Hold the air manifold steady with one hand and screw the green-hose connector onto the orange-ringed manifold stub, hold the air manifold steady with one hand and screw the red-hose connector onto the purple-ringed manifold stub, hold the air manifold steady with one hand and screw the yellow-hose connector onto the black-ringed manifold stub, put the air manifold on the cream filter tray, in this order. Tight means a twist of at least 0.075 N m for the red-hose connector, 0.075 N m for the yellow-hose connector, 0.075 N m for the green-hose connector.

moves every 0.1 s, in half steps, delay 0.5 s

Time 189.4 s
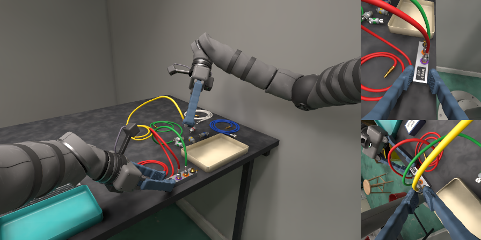C523 R505568397478579442487556582010e592545399 L490595369564559549561500420027e455521262

R525560437513474529500e529584415
R519568451511478523500
R510570466507484514500
R505552482504492508500
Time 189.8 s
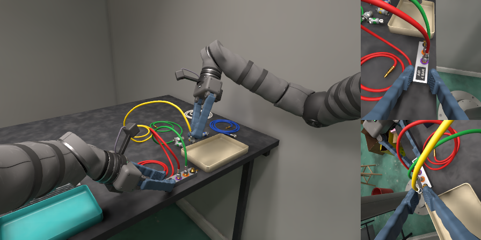C523 R510576387473580446462543582010e598558390 L490595369564559549561500420027e455521262

hold
hold
hold
hold
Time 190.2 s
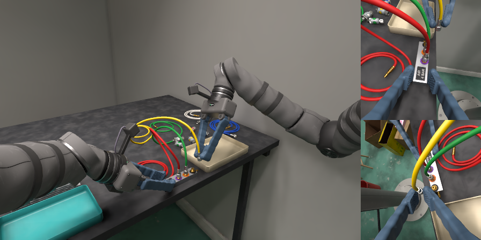C523 R514587377467578447445529578010e602572375 L490595369564559549561500420027e455521262

hold
hold
hold
R489498509502496504500
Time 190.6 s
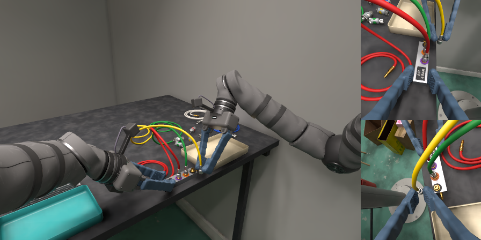C523 R514592375466578448442527577010e602574372 L490595369564559549561500420027e455521262

R483496519504494508500
R477494525505492512500e482496507
R479496525505492512500e486496507
R481498521505492512500
R485502517503494510500
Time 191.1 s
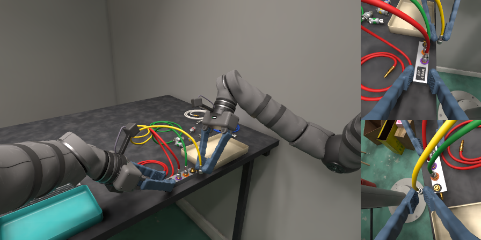C523 R514592375466578448442527577010e602574373 L490595369564559549561500420027e455521262

R489502509504496506500
hold
hold
R500500500
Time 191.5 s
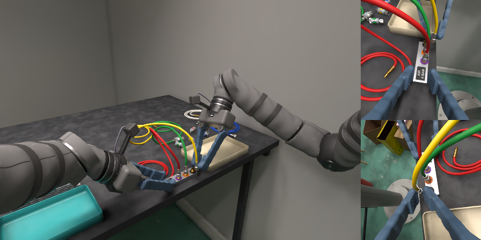C523 R510591380464577448437521575010e599574374 L490595369564559549561500420027e455521262

hold
hold
R502502502498500502500
R502504502
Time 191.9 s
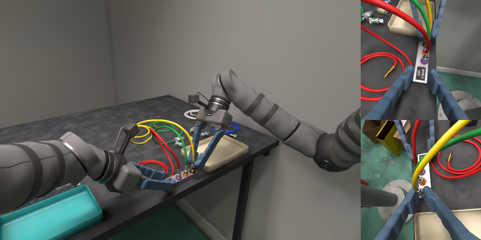C523 R509591381462577449434517574010e597574373 L490595369564559549561500420027e455521262

R502506502
R500506500
R500506500
R500506500500502500500
R500504500500514500500
R500502500500528500500
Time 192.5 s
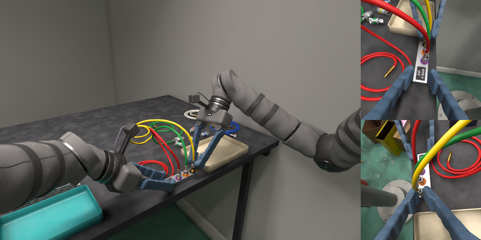C523 R509592382462576448434517573010e598575373 L490595369564559549561500420027e455521262

R500500498500540500500e517532447
R500500498500544500500e515536439
R500502498500544500500e511534437
R500502498500542500500e511530439
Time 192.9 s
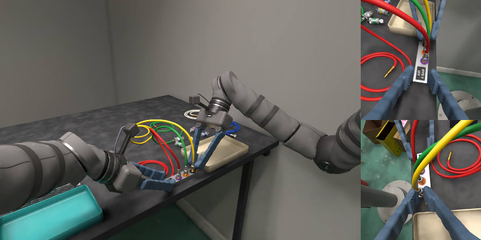C523 R509593381461576448435517574009e598575372 L490595369564559549561500420027e455522262

R500500498500538500500e507526446
R500500500498532500500e504520454
R500500500498520500500
hold
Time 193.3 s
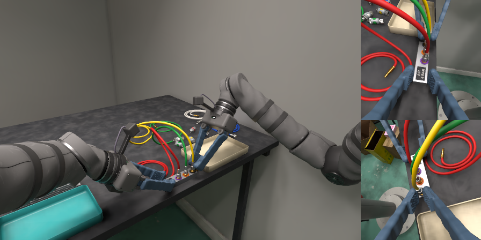C523 R509593381450576459454517587009e601581362 L490595369564559549560500420027e455522262

hold
hold
R500502500500514500500
R500502500500526500500
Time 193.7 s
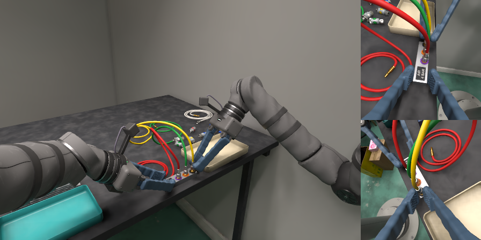C523 R509593381442576471474517595009e602585353 L490595369564559549561500421027e455522262

R500502498500536500500e495522438
R500502498500536500500
R500502500500526500500
hold
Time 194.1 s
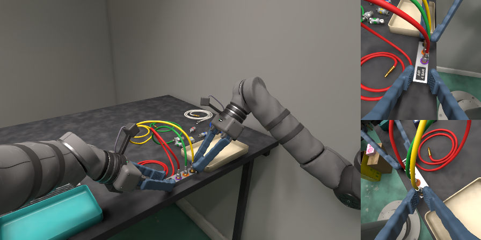C523 R509593381441576472478518596009e602585353 L490595369564559549561500421027e455522262

hold
hold
R500500500
hold
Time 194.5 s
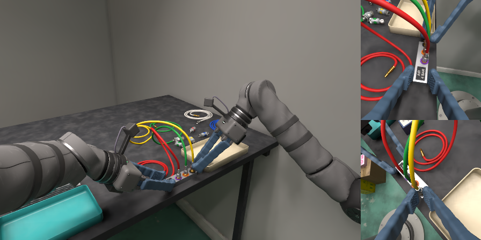C523 R509593381437576485498517599009e601589343 L490595369564559549561500421027e455522262

hold
hold
R500500500500500500510
R500500500500500500507
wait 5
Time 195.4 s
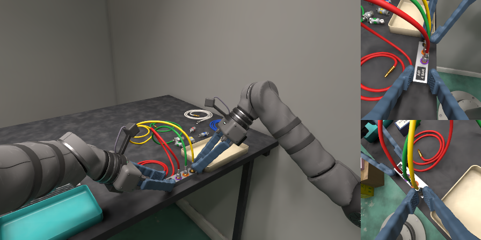C523 R509593381437576486499517599009e601589342 L490595369564559550561500421027e455522262

R500500500503494490500
R500500502505486478500
R502498502510478470500
R502496504512476467500
R504496502514474465500
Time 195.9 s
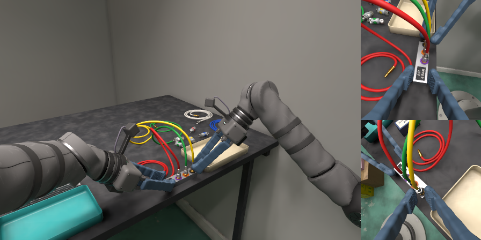C523 R509593381437576486499517599016e601589342 L490595369564559549561500421027e455522262

R504494504514476465500e484436613
R504494504516476465500
R502492502516476465500
R502494502518476465500e470410607
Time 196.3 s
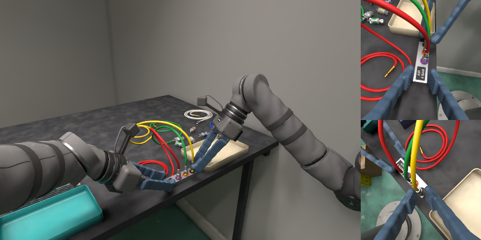C523 R509592381450585484491513599016e602583357 L490595369564559549561500420027e455522262

R502494504518478465500e465402600
R502494504520480465500e457400590
R500494502520478467500e446406573
R500494504517448477500e459420556
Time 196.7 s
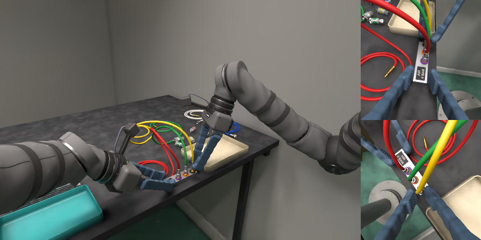C523 R509591381472595487479507597016e598571377 L490595369564559549561500420027e455522262

R498498508511408489500e478452531
R496498508502376496500e491480512
R494500506498362498500e496498502
R492500504498360500500e494504498
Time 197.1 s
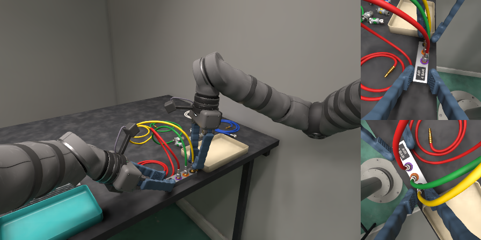C523 R509590381494600497467501594016e591554393 L490595369564559549561500420027e455521262

R490500501500362500500e494502498
R492500500500398500500
R496500500500444500500
hold
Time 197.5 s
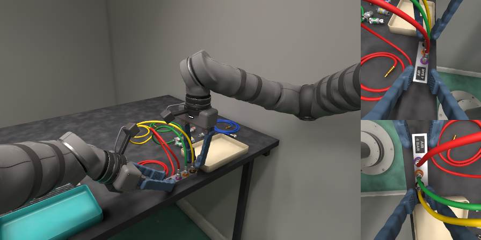C523 R509590383500600500417500556016e588548397 L490595369564559549561500420027e455521262

hold
hold
R500500500500500500484
hold
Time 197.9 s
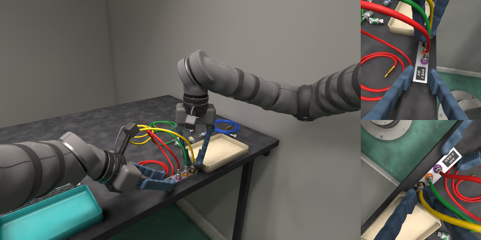C523 R508590383500600500400500494016e586549397 L490595369564559549561500420027e455521262

R500500500500508500500
R502500500500546500500
R506498500500590500500e511474517
R508498498502622500500e513468519
R508498496502634502500e513466519
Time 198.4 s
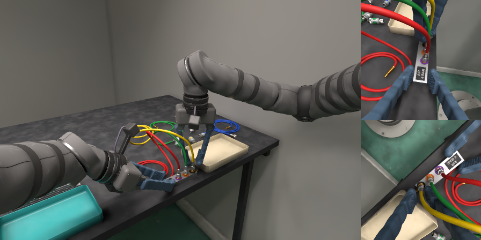C523 R508590383500600500400500492015e587549397 L490595369564559549561500420027e455521262

R508498494500636502500e511466519
R506500494500636502500e509468517
R504500494498636500500e503470514
R502498492500636500500e501472514
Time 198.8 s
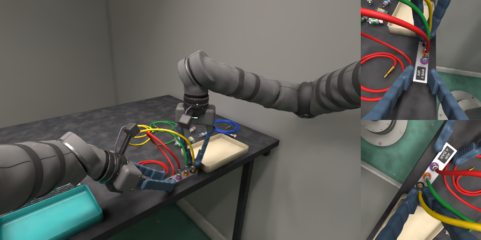C523 R508590383500600500406500534006e588545399 L490595369565558549560500420027e455522262

R500498492500636500500e499472512
R500498492500628502500e499476510
R498498496500590502500
hold
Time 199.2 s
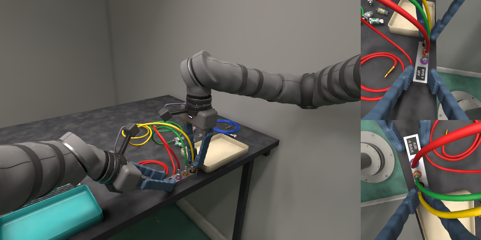C523 R510590381500600500461500592006e589540401 L490595369564559549561500421027e455522262

R500498502500514500500
hold
hold
R500498504500498500510
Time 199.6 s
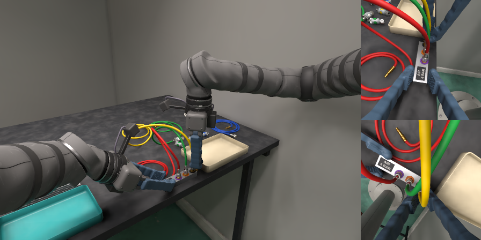C523 R510590380500600500534500594006e589536403 L490595369564558550561500421027e455522262

R500498504500490500508
R502498506500452500500
R502500508500410500500
R500500508500378500500e503524490
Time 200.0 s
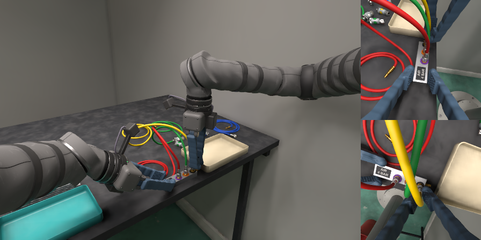C523 R510590380500600500540500592006e589535403 L490595369564558550561500421027e455522262

R498500508500368500500e499530488
R498500508500364498500e497532486
R496502508500364498500e495530486
R494502506500364498500e493530484
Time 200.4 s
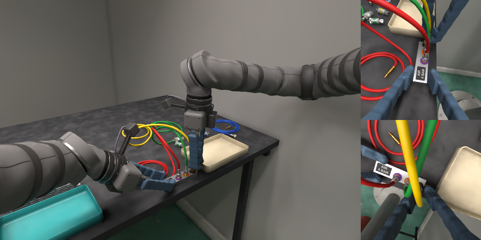C523 R510590381500600500517500598014e589536403 L490595369564559549561500420027e455521262

R492500506502364500500e491532483
R492500504500364500500e489534481
R492500504500372500500e489534479
R494502502500410500500
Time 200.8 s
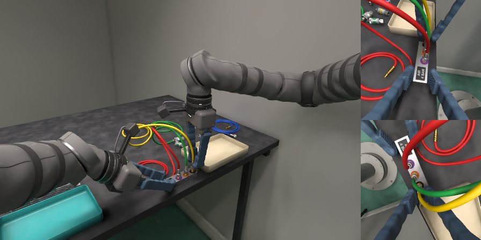C523 R509590382500600500441500580014e589541401 L490595369564559549561500420027e455521262

R496500500502454500500
hold
hold
R500500500
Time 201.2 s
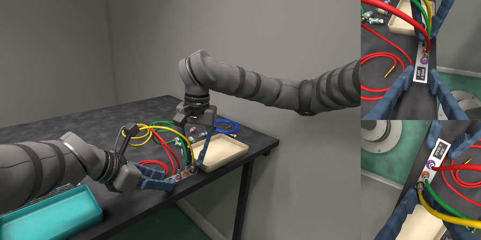C523 R508590383500600500401500512014e587547398 L490595369564559549561500420027e455521262

R500500500500500500486
R500500500500502500500
R502500500500510500500
R504500500500548500500
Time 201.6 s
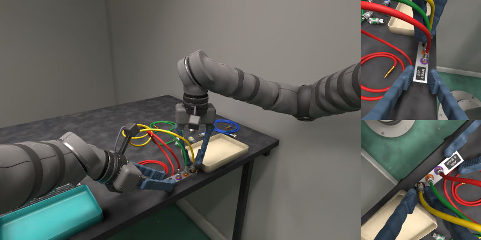C523 R508590383500600500400500492014e587548397 L490595369564559549561500420027e455521262

R506500500500590500500e509476515
R508500498500620500500e511470519
R508500496500632500500e511468519
R508500496500634502500e511468517
R506500494500636502500e509468517
R504500494500636502500e505470514
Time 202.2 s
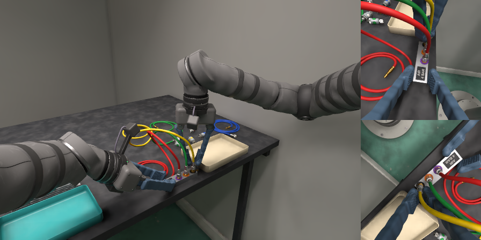C523 R508590383500600500400500507006e587546398 L490595369564559549560500420027e455522262

R502500492500636500500e501472514
R500500492500636500500e499474512
R500498494500628500500e497476510
R498498496500590500500
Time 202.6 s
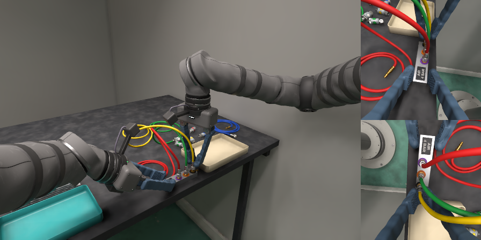C523 R509590382500600500435500576006e589541401 L490595369564559549561500420027e455522262

R500500500500546500500
hold
hold
hold
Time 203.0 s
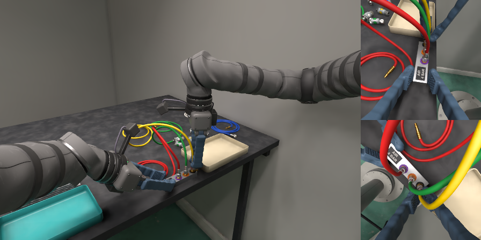C523 R510590380500600500511500599006e589536403 L490595369564559550561500421027e455522262

R500498502500500500510
R500498504500492500508
R502498506500452500500
R501498510500408500500
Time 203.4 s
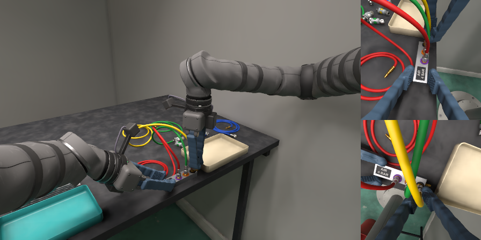C523 R510590380501600500540500592006e589535404 L490595370564559550561500421027e455522262

R501500510500378500500e505524490
R499500512500366500500e503528488
R497500510500362500500e499532486
R496500508500362500500e495530486
R492500506500364500500e491532483
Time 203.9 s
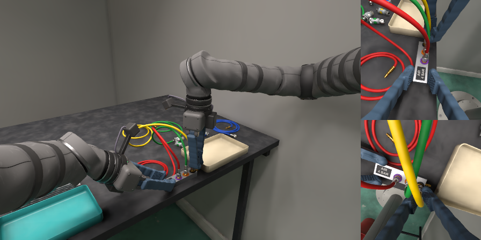C523 R510590380501600500526500596006e589536403 L490595370564559550561500421027e455522262

R492500506502364500500e489532483
R492500504502364500500e487534481
R492500502502372500500e487534481
R494502500500410498500
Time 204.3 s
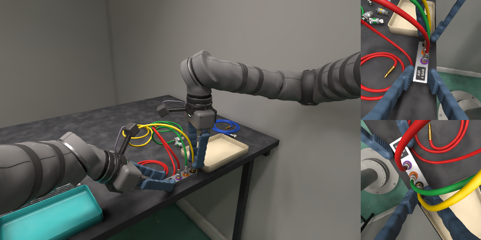C523 R510590382500600500449500586014e589541401 L490595369564559549561500420027e455522262

hold
hold
hold
hold
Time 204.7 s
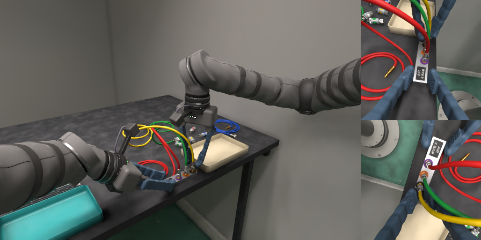C523 R508590383500600500402500522014e588547398 L490595369564559549561500420027e455522262

R500500500500500500486
R500500500500508500500
R504500500500546502500
R506500500502590502500e511478513
